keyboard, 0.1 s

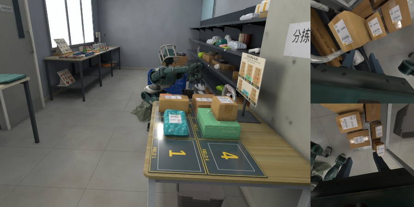R 371 545 2015, -5 100 -1, 3 0 -100, 62. L 504 550 2172, 30 93 -22, -69 37 62, 43. Base. Camera 1307, 1 34 94, 100 -3 0

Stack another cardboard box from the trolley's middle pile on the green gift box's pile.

R> d2 f17 s1 q3 L> a1 f16 w3 q3
